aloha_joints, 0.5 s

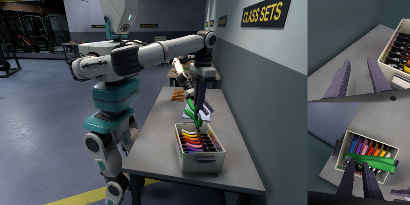R joints 103 22 -89 77 -80 98 20, 518 -99 306, 0 0 -100, -60 80 0, 17. L joints 67 60 -92 121 19 -42 65, 545 157 162, 74 -34 -58, -43 -90 -2, 40. Torso joints 388. Base. Camera 616 -768 606, -38 83 -40, 91 41 -1
[1.171, 1.042, -1.602, 2.112, 0.335, -0.737, 1.128, 0.31, 1.790, 0.377, -1.546, 1.349, -1.392, 1.714, 0.345, 0.14, 0.388, 0.000, 0.000, 0.000]

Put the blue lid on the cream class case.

[1.286, 1.151, -1.500, 1.893, 1.196, -0.935, 1.325, 0.31, 1.678, 0.329, -1.557, 1.141, -1.502, 1.650, -0.769, 0.00, 0.388, 0.000, 0.000, 0.000]
